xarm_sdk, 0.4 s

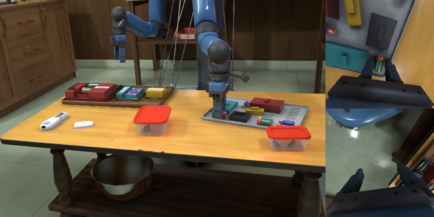R 389 -78 106, 11 5 -99, 12 99 6, 94. L 310 665 25, 0 0 -100, 81 59 0, 33. Base. Camera 1022 1619 505, -42 -83 -36, -88 47 -6
right.set_servo_cartesian([389.4, -78.1, 106.4, 176.5, 5.8, 172.5])
right.set_gripper_position(850)
left.set_servo_cartesian([310.1, 664.7, 24.7, 180.0, -0.1, 126.2])
left.set_gripper_position(298)
base.move(0.0, 0.0, 0.0)

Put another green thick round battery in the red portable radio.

right.set_servo_cartesian([389.4, -77.9, 106.3, 176.5, 5.8, 172.5])
left.set_servo_cartesian([310.0, 664.6, 24.8, 180.0, -0.1, 126.2])
left.set_gripper_position(0)
